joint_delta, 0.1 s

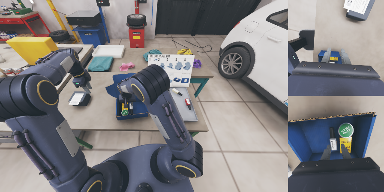R joints -48 53 -31 92 5 43 28, 483 1 961, 10 -1 -99, 9 100 0, 33. L joints -28 36 -38 71 1 78 -99, 541 233 1131, 0 0 -100, 100 -8 0, 32. Torso joints 579. Base. Camera 48 -17 1588, 61 -14 -78, -23 -97 0

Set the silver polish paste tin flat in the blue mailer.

R364501445604478372600533 B500500500
